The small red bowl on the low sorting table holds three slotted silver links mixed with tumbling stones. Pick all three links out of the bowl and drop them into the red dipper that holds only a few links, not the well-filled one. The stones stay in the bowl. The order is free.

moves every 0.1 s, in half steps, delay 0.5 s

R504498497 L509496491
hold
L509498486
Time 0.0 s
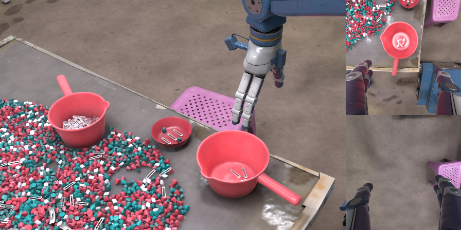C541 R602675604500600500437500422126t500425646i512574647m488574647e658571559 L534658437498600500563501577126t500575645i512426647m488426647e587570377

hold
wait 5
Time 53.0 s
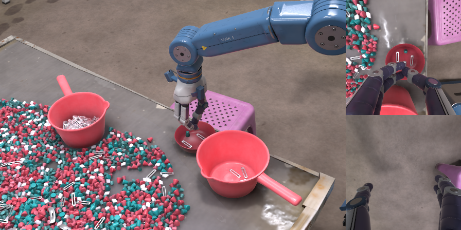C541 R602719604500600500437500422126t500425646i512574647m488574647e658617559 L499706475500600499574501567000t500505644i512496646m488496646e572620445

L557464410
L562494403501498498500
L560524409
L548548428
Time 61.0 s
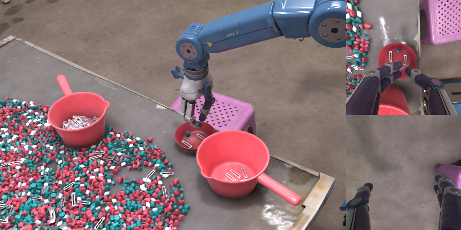C541 R602719604500600500437500422126t500425646i512574647m488574647e658617559 L503706478500600500575500566005t500512645i512489647m488489647e573617446

hold
L504516497
L504534497
L504544497
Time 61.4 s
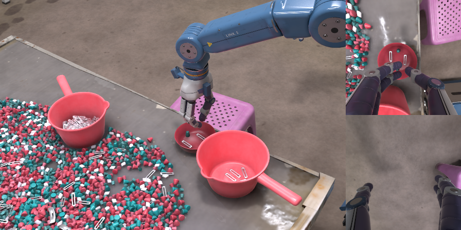C541 R602719604500600500437500422126t500425646i512574647m488574647e658617559 L503706478500600500575500566005t500512645i512489647m488489647e573617446

L504544495
L504540495
L505530498
L505522498
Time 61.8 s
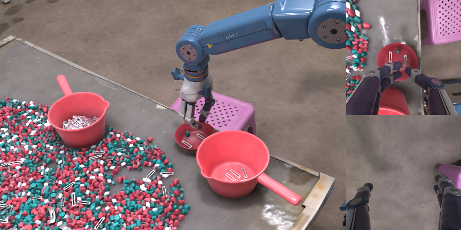C541 R602719604500600500437500422126t500425646i512574647m488574647e658617559 L503710478500600500575500566005t500512645i512489647m488489647e573619447

L504516495
L504508495
L506506496498498499500
Lt500496500i500505500m500504500
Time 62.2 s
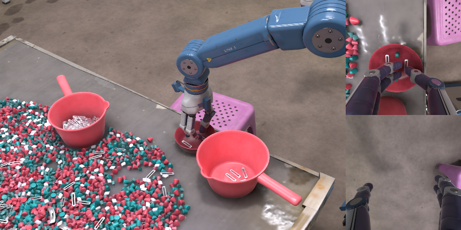C541 R602719604500600500437500422126t500425646i512574647m488574647e658617559 L503719478500600500575500567005t500512645i512489647m488489647e572624448

hold
Lt500496500m500504500
Lt500500501i500499500m500500501
Lt500491496i500507497m500507497
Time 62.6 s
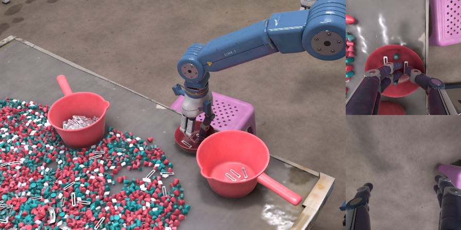C541 R602719604500600500437500422126t500425646i512574647m488574647e658617559 L502720479500600500574500567004t500511645i512490646m488490646e571626448

Lt500481490i500515493m500515493
Lt500475484i500520489m500520489
Lt500477485
L507500495
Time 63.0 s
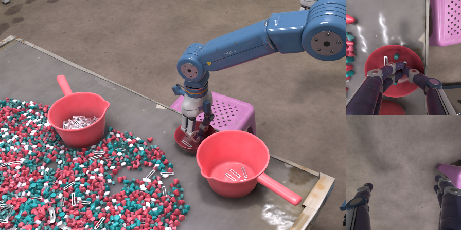C541 R602719604500600500437500422126t500425646i512574647m488574647e658617559 L502720479500600500574500567000t500507645i512494646m488494646e571626449

L507490495
L504476495
L504462497
L506456496
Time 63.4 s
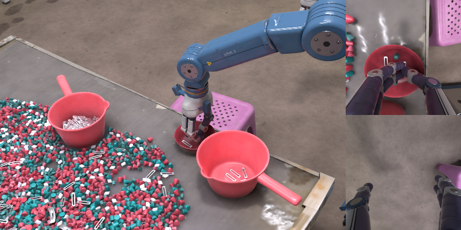C541 R602719604500600500437500422126t500425646i512574647m488574647e658617559 L502720479500600500574500567000t500505644i512495645m488495645e571626449

L506450496
L504450495
L504460495
L504474495
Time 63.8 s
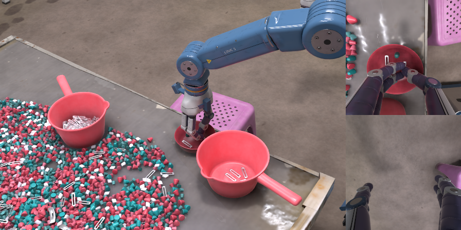C541 R602719604500600500437500422126t500425646i512574647m488574647e658617559 L502717479500600500574500567000t500505644i512495646m488495645e572623448

hold
hold
hold
hold
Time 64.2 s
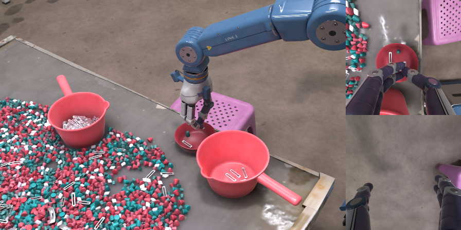C541 R602719604500600500437500422126t500425646i512574647m488574647e658617559 L503707478500600500574500567000t500505644i512495646m488495645e573618446

hold
hold
hold
hold
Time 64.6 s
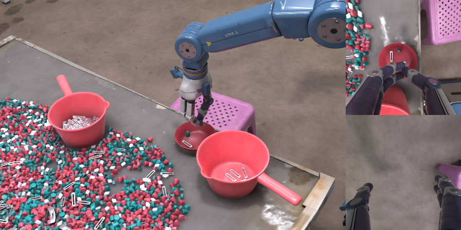C541 R602719604500600500437500422126t500425646i512574647m488574647e658617559 L502706478500600500574500567000t500505644i512495646m488495645e573617446

hold
hold
hold
hold
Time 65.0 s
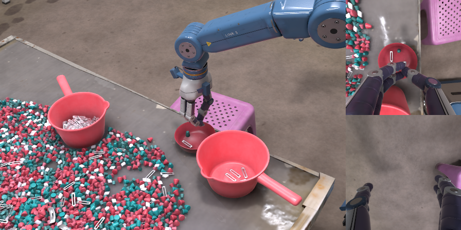C541 R602719604500600500437500422126t500425646i512574647m488574647e658617559 L502706478501600500574500567000t500505644i512495646m488495645e573617446

hold
hold
hold
hold
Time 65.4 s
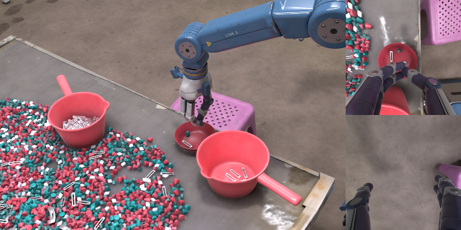C541 R602719604500600500437500422126t500425646i512574647m488574647e658617559 L502706478501600500574500567000t500505644i512495646m488495645e573617446

hold
hold
hold
hold
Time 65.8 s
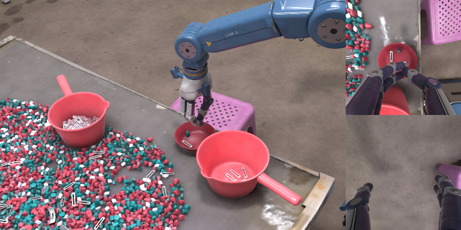C541 R602719604500600500437500422126t500425646i512574647m488574647e658617559 L502706478501600500574500567000t500505644i512495646m488495645e573617446

hold
hold
hold
hold
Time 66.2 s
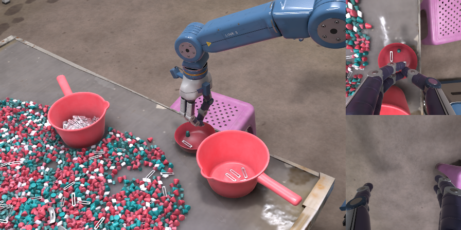C541 R602719604500600500437500422126t500425646i512574647m488574647e658617559 L502706478501600500574500567000t500505644i512495646m488495645e573617446

hold
hold
hold
hold
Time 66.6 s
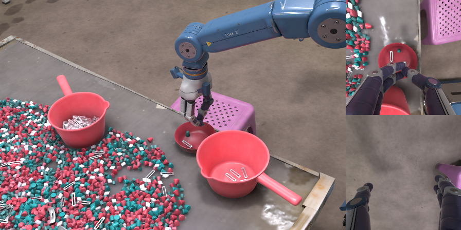C541 R602719604500600500437500422126t500425646i512574647m488574647e658617559 L502706478501600500574500567000t500505644i512495646m488495645e573617446

hold
hold
hold
hold
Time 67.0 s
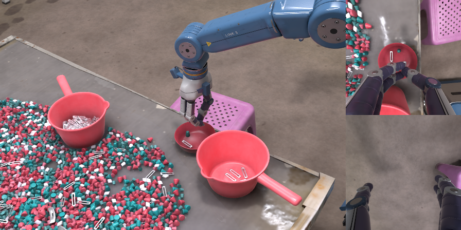C541 R602719604500600500437500422126t500425646i512574647m488574647e658617559 L502706478501600500574500567000t500505644i512495646m488495645e573617446

hold
hold
hold
hold
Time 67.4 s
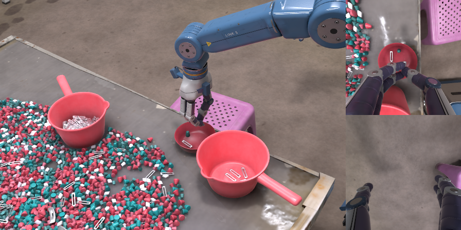C541 R602719604500600500437500422126t500425646i512574647m488574647e658617559 L502706478501600500574500567000t500505644i512495646m488495645e573617446

hold
hold
hold
hold
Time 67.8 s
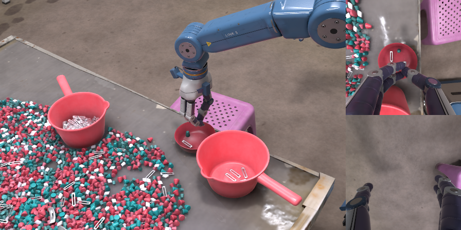C541 R602719604500600500437500422126t500425646i512574647m488574647e658617559 L502706478501600500574500567000t500505644i512495646m488495645e573617446

hold
hold
hold
hold
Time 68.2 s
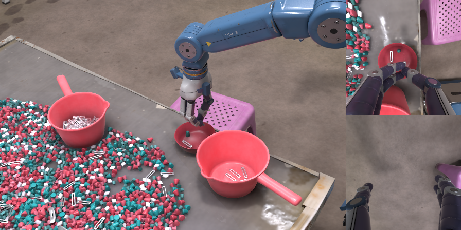C541 R602719604500600500437500422126t500425646i512574647m488574647e658617559 L502706478501600500574500567000t500505644i512495646m488495645e573617446

hold
hold
L506496496500502500500
L508490493500510500500
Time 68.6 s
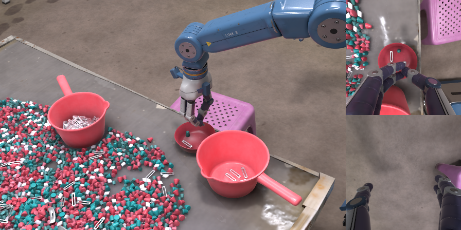C541 R602719604500600500437500422126t500425646i512574647m488574647e658617559 L502706478501600500574500567000t500505644i512495646m488495645e573617446

L508482488499518502500
L510474480501528503500
L512468475500534500500
L515466469500538500500
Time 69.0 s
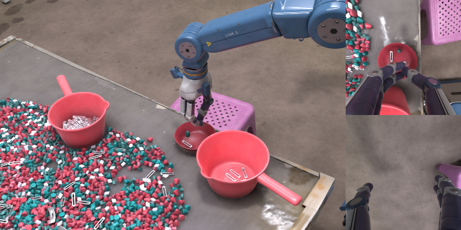C541 R602719604500600500437500422126t500425646i512574647m488574647e658617559 L503706478501600500575500566000t500505644i512495646m488495645e573617446

L516468466500538500500
L519472460500538500500
L520474459500538500500
L520478459498538499500
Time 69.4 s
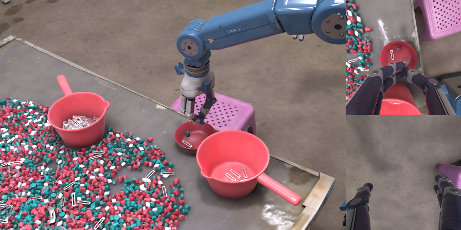C541 R602719604500600500437500422126t500425646i512574647m488574647e658617559 L504701475500600500586500551000t500505644i512495646m488495645e575612443

L519482456498536499500
L520486454500536500500
L522490455500536500500
L523496453498538499500
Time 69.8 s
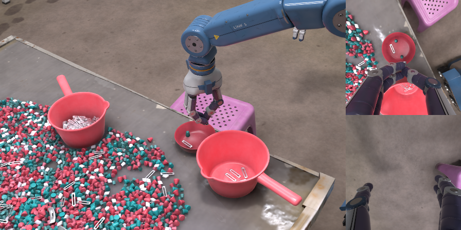C541 R602719604500600500437500422126t500425646i512574647m488574647e658617559 L507696468499600500597500525000t500505644i512496646m488495645e577604434

L521500452498538499500
L521506452500538500500
L522510455499538502500
L521516457497538501500
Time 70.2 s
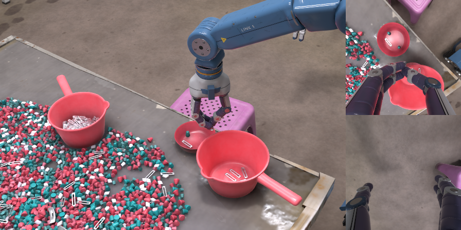C541 R602719604500600500437500422126t500425646i512574647m488574647e658617559 L511693459499600501600501497000t500505644i512496646m488495645e579600424

L518522458498538499500
L516528463498536499500
L516532468498536499500
L514532476498536499500
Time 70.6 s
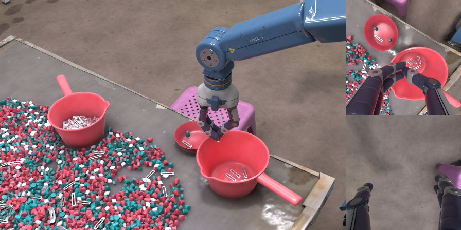C541 R602719604500600500437500422126t500425646i512574647m488574647e658617559 L515695449499600501594501465000t500505644i512496646m488495645e580599412

L510532483500536500500i500519490
L508524488500530500500t500483490i500513493m500513493
L506516492500522500500t500496497i500503498m500502498
L504508495500512500500t500506501i500495501m500495501
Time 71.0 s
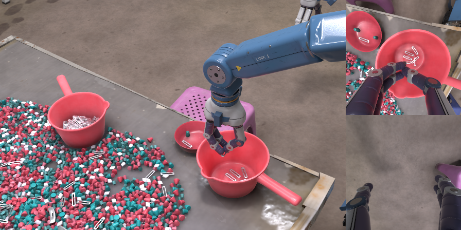C541 R602719604500600500437500422126t500425646i512574647m488574647e658617559 L517701443499600500583501444000t500505644i512496646m488495645e580602404

Lt500507501i500494501m500494501
Lt500507502
L504496495t500503501
hold
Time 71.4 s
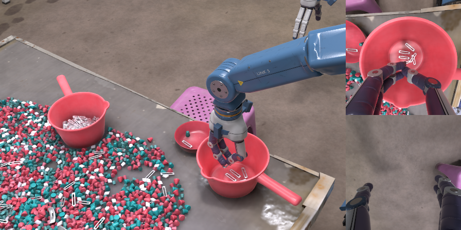C541 R602719604500600500437500422126t500425646i512574647m488574647e658617559 L518706441500600501568501427000t500505644i512495646m488495645e579605402

hold
hold
hold
hold
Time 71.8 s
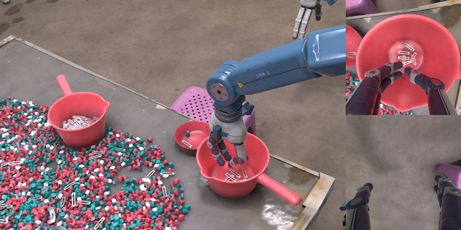C541 R602719604500600500437500422126t500425646i512574647m488574647e658617559 L518707441500600501567501426005t500511645i512490646m488490646e579605402

hold
L504488497500508500500
L503478499500520500500
L500468504499528502500
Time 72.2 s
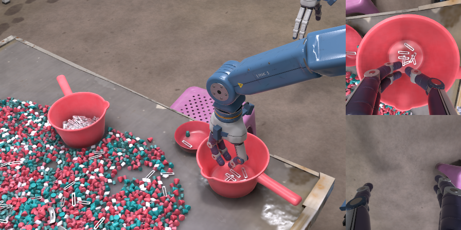C541 R602719604500600500437500422126t500425646i512574647m488574647e658617559 L518707441500600501567501426005t500512645i512490647m488490646e579605402

L497464507498534499500
L491462514498538499500
L486462520500538500500
L483466525500538500500
